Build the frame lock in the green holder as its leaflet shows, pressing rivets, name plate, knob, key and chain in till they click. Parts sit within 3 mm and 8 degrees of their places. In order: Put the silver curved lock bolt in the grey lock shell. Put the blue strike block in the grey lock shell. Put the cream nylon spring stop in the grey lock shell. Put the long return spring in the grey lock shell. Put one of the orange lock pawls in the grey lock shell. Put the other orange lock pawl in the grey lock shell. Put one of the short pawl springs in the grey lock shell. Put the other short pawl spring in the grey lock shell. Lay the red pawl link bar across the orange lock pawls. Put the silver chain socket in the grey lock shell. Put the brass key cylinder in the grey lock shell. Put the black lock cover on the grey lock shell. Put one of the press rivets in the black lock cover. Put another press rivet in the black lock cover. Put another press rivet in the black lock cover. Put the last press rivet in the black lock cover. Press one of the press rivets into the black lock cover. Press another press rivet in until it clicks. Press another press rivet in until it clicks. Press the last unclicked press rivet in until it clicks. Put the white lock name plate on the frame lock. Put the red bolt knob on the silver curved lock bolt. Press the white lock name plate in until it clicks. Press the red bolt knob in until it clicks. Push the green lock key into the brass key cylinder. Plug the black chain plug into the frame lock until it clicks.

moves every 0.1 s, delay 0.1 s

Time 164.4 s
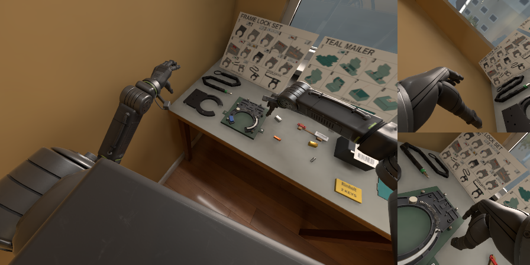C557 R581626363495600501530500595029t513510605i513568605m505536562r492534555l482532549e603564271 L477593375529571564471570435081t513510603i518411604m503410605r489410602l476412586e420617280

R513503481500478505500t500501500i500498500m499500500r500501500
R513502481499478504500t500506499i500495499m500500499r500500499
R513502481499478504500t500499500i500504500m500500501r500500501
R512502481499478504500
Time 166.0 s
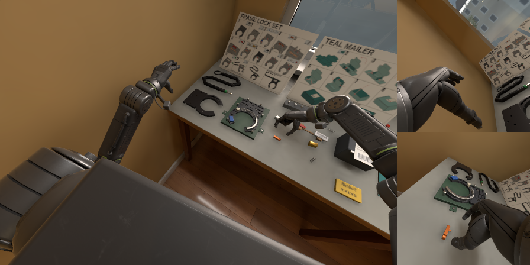C557 R594636342485597480435505576029t512510604i513568605m505536563r492534556l482532550e606575263 L477593375529571564471570435081t513510603i518411604m503410605r489410602l476412586e420617280

R502505495499492500500
R500503496499495500500
hold
hold
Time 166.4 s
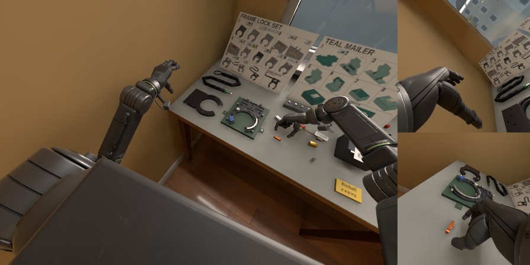C557 R595638340486596478427505568029t512510604i513568605m505536563r492534556l482532550e603576267 L477593375529571564471570435081t513510603i518411604m503410605r489410602l476412586e420617280

hold
R500499499
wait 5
R499499499
hold
hold
hold
hold
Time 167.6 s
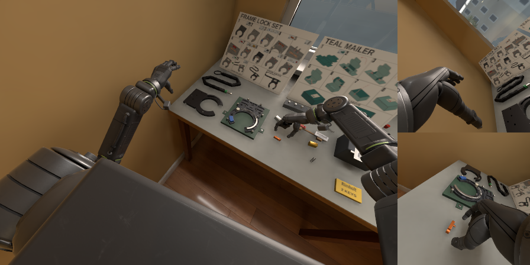C557 R595638340486596477427506568029t512510604i513568605m505536563r492534556l482532550e602576267 L477593375529571564471570435081t513510603i518411604m503410605r489410602l476412586e420617280

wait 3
R496503496
R492506493
R490511490e506504491
R490514490501501500500e506505492
R493514493
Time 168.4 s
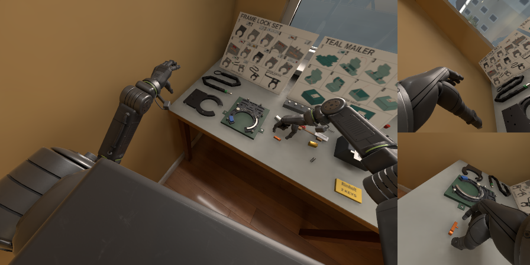C557 R593640339486596477427506568029t512510604i513568605m505536563r492534556l482532550e603577265 L477593375529571564471570435081t513510603i518411604m503410605r489410602l476412586e420617280

R496511496
hold
hold
hold
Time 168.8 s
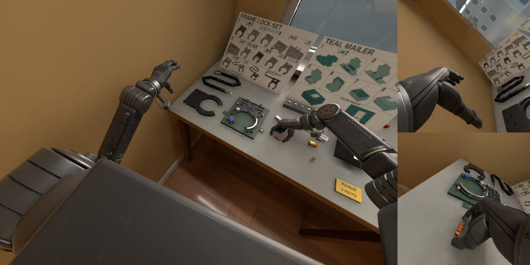C557 R592648333486597478426505567029t512510604i513568605m505536563r492534556l482532550e606582259 L478597368528571564472570435081t513510603i518411604m503410605r489410602l476412586e422621273

Rt500506500i500495500
hold
hold
R500502498t500504500i500495500
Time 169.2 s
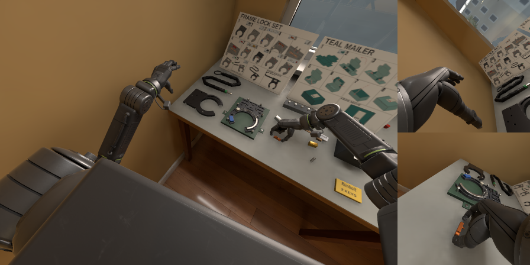C557 R592648333486597478426505567024t513515604i513567605m505536563r492534556l482532550e606582259 L478597368528571564472570435081t513510603i518411604m503410605r489410602l476412586e422621273

Rt500504500
Rt500504500i500495500
Rt500504500
Rt500504500i500495500
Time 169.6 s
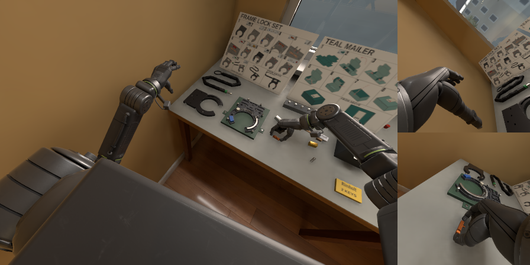C557 R592648333486597478426504567019t513519605i512566605m505536563r492534556l482532550e607582259 L478597368528571564472570435081t513510603i518411604m503410605r489410602l476412586e422621273

Rt500504500i500495500
Rt500504500
Rt500504500i500494500
Rt500499500i500499500
Rt500503499i501494499m500500499r500500499
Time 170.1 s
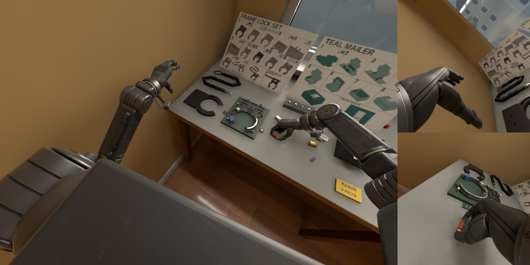C557 R592648333486597478426504567015t513523605i512566606m505536563r492534556l482532550e607582259 L478597368528571564472570435081t513510603i518411604m503410605r489410602l476412586e422621273

Rt500508497i501489498m500500497r500500498l501501498
R501502498t501511497i502486498r500500497
Ri501487498m500500497
Rm500500497r500500498l500500498
Rr500500498
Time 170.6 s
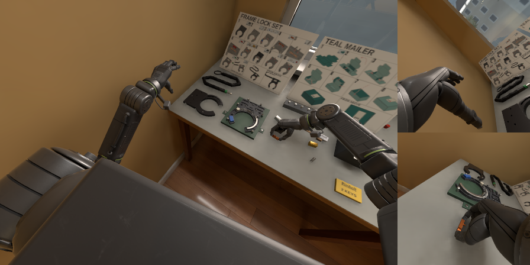C557 R592648333486597478426505567013t513525604i513564605m505536560r492534553l482533548e607582259 L478597368528571564472570435081t513510603i518411604m503410605r489410602l476412586e422621273

Rm500500497r500500498l500500498
Rr500500498l500501498
hold
Rm500500498r500500498l500501498
R501501498
R501497498500500499500
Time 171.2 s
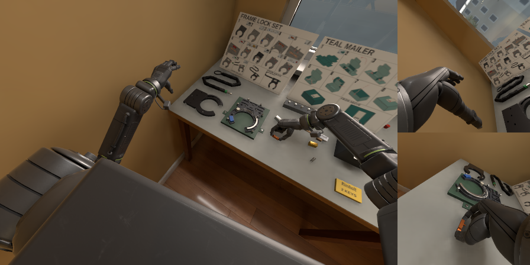C557 R592648333486597478426505567013t513525604i513564605m505537555r492534550l482534544e607582259 L478597368528571564472570435081t513510603i518411604m503410605r489410602l476412586e422621273

R501493498501500498500m500501498r500501498l500501499
R500491498504499496500
R499492498508499493500t500506498i501493499
R498495497512499490500t500504500i501497500m500500501r500502500
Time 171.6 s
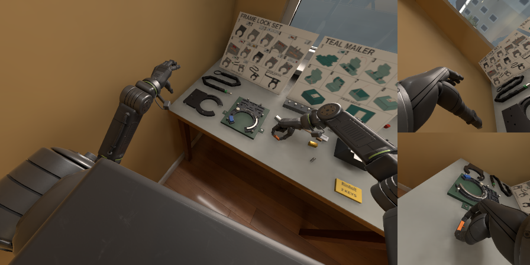C558 R586645333489597480427505568009t513527604i513559605m505537553r492534548l482535543e601580258 L472595370529571564471570435081t513510603i518411604m503410605r489410602l476412586e415620275

R498498496515499487500t500501500i500499500r500501501l501499501
R497499496517499486500t500502500i500498500m500500502
R497499496518499486500t499497501i499501501m500499509r500498508l501498507
R496499496518499486500t499500501i499498501
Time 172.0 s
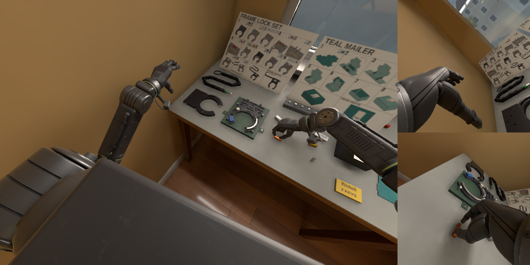C557 R592646332504600497426505567004t513530603i513556604m505537555r492535549l482534544e614579250 L478597368528571564472570435081t513510603i518411604m503410605r489410602l476412586e422621273

R497499496514499489500i500498500l500499505e510493486
Rt500502501i500495500
Rt500503500i500495500
Rt500504500i500496500
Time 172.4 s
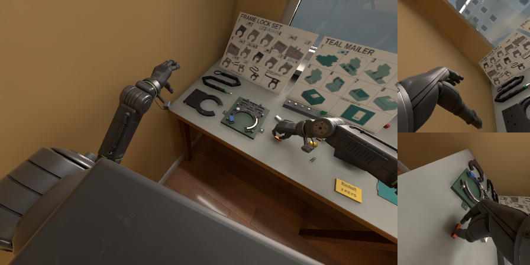C557 R592646332516598512426504567003t512530604i513554605m505536562r492534556l482533550e618577245 L478597368528571564472570435081t513510603i518411604m503410605r489410602l476412586e422621273

Rt500504500i501495500
Rt500504500i501495500
Rt500504500i500495500
R500498499t500491500i499504500
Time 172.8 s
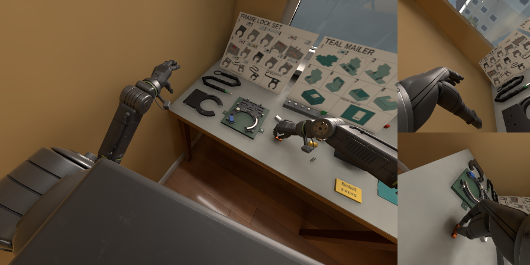C557 R592646332516598512426504567000t513534604i514548606m505536563r492534556l482533550e618577244 L478597368528571564472570435081t513510603i518411604m503410605r489410602l476412586e422621273

R500496499t500486500i499510500
R501494497
R503494494t500492500
R506496492
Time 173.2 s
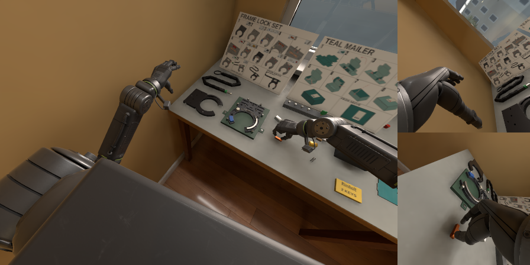C557 R592645332516598512426504567011t512523605i513556606m505536563r492534556l482533550e618577244 L478597368528571564472570435081t513510603i518411604m503410605r489410602l476412586e422621273

R508498490
R508499490
R507499491
R505499493
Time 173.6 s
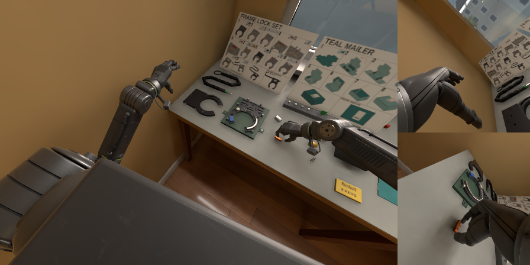C557 R595644329516598512426504567014t513521605i513558606m505536563r492534556l482533550e620576241 L478597368528571564472570435081t513510603i518411604m503410605r489410602l476412586e422621273

hold
hold
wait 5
R500501498
R501503497
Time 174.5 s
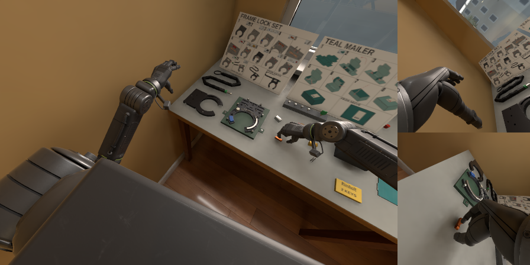C557 R596644328516598512426504567014t513520605i513558606m505536563r492534556l482533550e621576240 L478597368528571564472570435081t513510603i518411604m503410605r489410602l476412586e422621273

R501504497
R501504498
R500502498
R499501498
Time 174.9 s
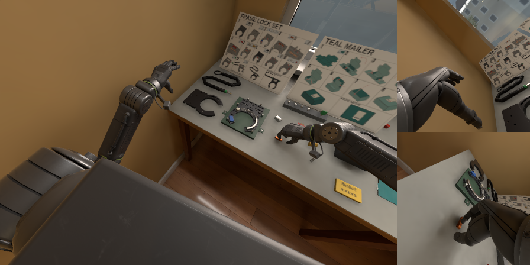C557 R596645327516598512426504567014t513520605i513558606m505536563r492534556l482533550e621576239 L478597368528571564472570435081t513510603i518411604m503410605r489410602l476412586e422621273

R498500497
R497499497
R496499496
R496499496
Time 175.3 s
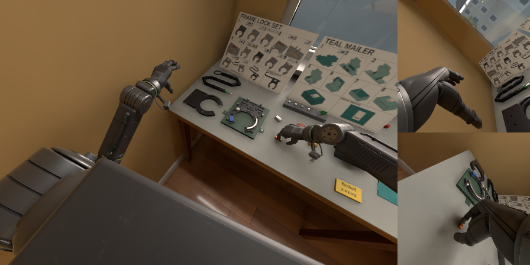C557 R596646326516598512426504567014t513520605i513558606m505536563r492534556l482533550e621577239 L478597368528571564472570435081t513510603i518411604m503410605r489410602l476412586e422621273

R496499495
R496499495
R496499495
R496500495
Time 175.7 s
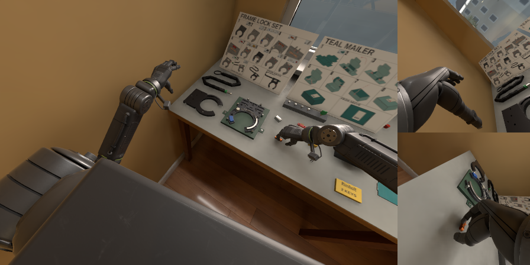C557 R595645325516598512426504567014t513520605i513558606m505536563r492534556l482533550e621576238 L478597368528571564472570435081t513510603i518411604m503410605r489410602l476412586e422621273

R496499496
R497498496
R497494497
R498491497
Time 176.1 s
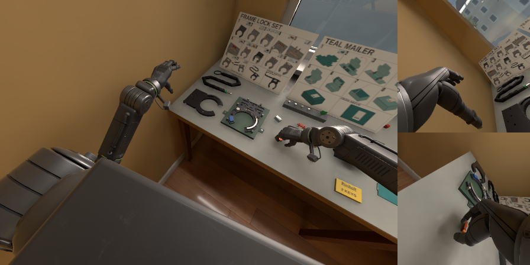C557 R593645324516598512426504567014t513520605i513558606m505536563r492534556l482533550e621576237 L478597368528571564472570435081t513510603i518411604m503410605r489410602l476412586e422621273

R499486497499502502500
R501482497498505504500
R503479498496509507500
R504479498494511509500
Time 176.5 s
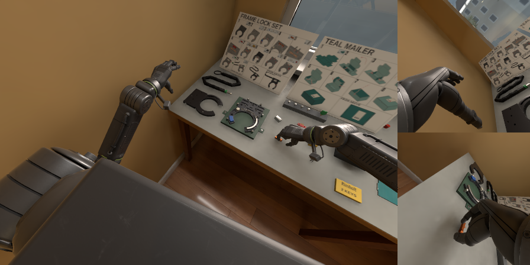C557 R593642323514598511427503569014t513520605i513558606m505536563r492534556l482533550e622575236 L478597368528571564472570435081t513510603i518411604m503410605r489410602l476412586e422621273

R505481498494512509500
R504483497495511509500
R504486498496509507500
R503489498497506506500
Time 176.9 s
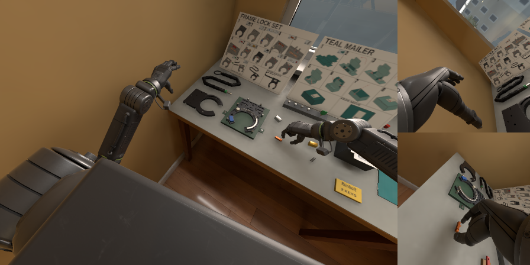C557 R594635323505600503437501577014t513520605i513558606m505536563r492534556l482533550e623572234 L478597368528571564472570435081t513510603i518411604m503410605r489410602l476412586e422621273

R502493498498504503500
hold
hold
hold
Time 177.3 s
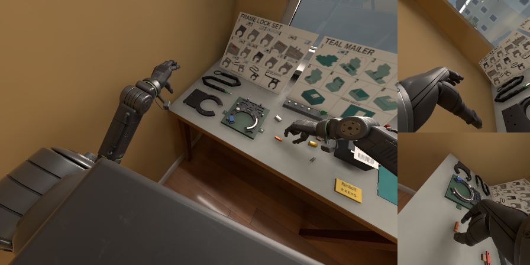C557 R595632322500600500441500581014t513520605i513558606m505536563r492534556l482533550e624571234 L478597368528571564472570435081t513510603i518411604m503410605r489410602l476412586e422621273

hold
R499505503
R500512506e496504510
R501522511e493509515
R502529514e490513518
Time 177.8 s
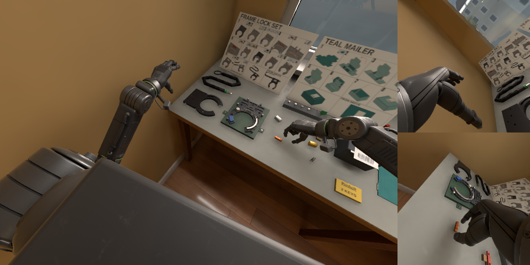C557 R595634323500600500441500581014t513520605i513558606m505536563r492534556l482533550e623572235 L478597368528571564472570435081t513510603i518411604m503410605r489410602l476412586e422621273

R501530512e490514516
R500526507
R500518503
R500510500
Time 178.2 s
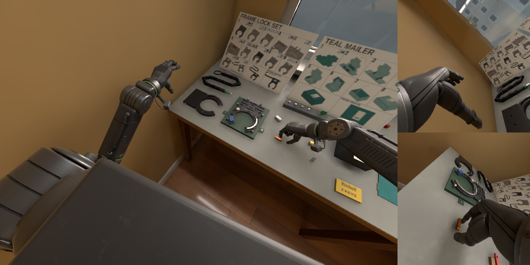C557 R595639332500600500443500582014t513520605i513558606m505536563r492534556l482533550e618572244 L477593375529571564471570435081t513510603i518411604m503410605r489410602l476412586e420617280

R500505499
R500502499i500501500
R500502499500500500500
hold
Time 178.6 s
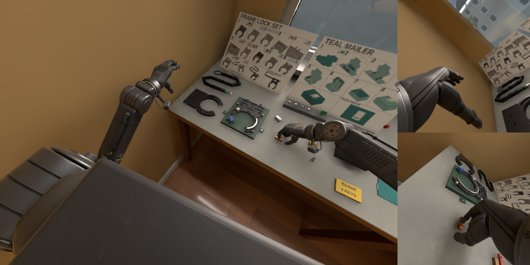C557 R596646328500600500441500581014t512520605i513557605m505536563r492534556l482533550e620577241 L478597368528571564472570435081t513510603i518411604m503410605r489410602l476412586e422621273

hold
Ri500502500
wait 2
R499501498
R498501497i499502501
R498501496
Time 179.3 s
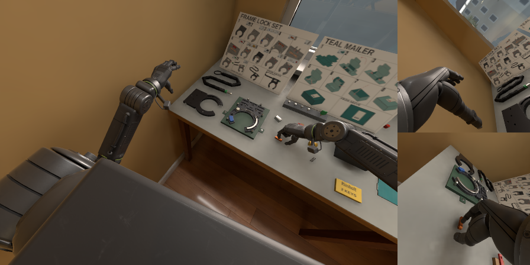C557 R596646328500600501441500581014t512520605i513557605m505536563r492534556l482533550e620578241 L478597368528571564472570435081t513510603i518411604m503410605r489410602l476412586e422621273

R497501496i499503501
R497501496
R497501495
R497501495
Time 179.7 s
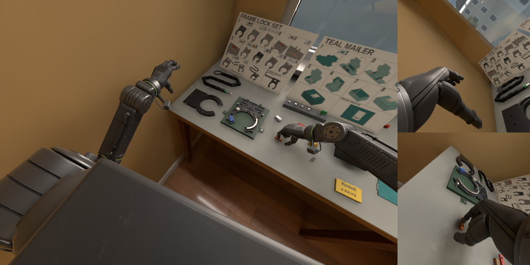C557 R595646327500600501441500581014t512520605i512559606m505536563r492534556l482533550e620577240 L478597368528571564472570435081t513510603i518411604m503410605r489410602l476412586e422621273

R496501495
R496501495
R496501495i501500500
R497500496
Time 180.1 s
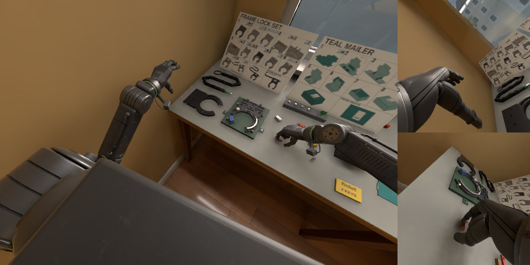C557 R594646325500600500441500581015t512520605i512559606m505536563r492534556l482533550e621577239 L478597368528571564472570435081t513510603i518411604m503410605r489410602l476412586e422621273

R497499497
R497497497i500499500
R498495497
R499493498
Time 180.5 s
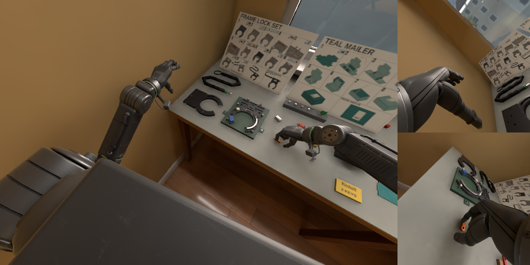C557 R591641326500600500442500581015t512520605i513559606m505536563r492534556l482533550e618572240 L476592371529571564472570435081t513510603i518411604m503410605r489410602l476412586e419616276

R499492499
R499493499
hold
hold
